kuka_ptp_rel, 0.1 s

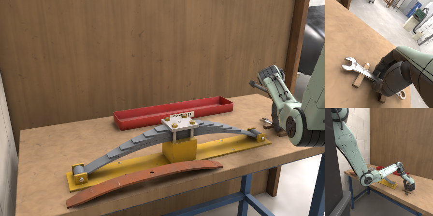R joints 57 15 89 -32 -86 62, 303 -520 23, 3 -1 -100, -52 -85 -1, 15, tips 19 38 149, 31 72 150, 8 73 150, -14 52 68. Torso joints 734. Base. Camera 85 653 516, 53 -77 -35, -82 -57 0

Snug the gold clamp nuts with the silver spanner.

GRIP(15.7)
SET_thumb({thumb_x -0.1, thumb_y -1.2, thumb_z -0.8})
SET_index({index_x 0.0, index_y 1.4, index_z 0.2})
SET_middle({middle_x 0.1, middle_y 1.3, middle_z 0.2})
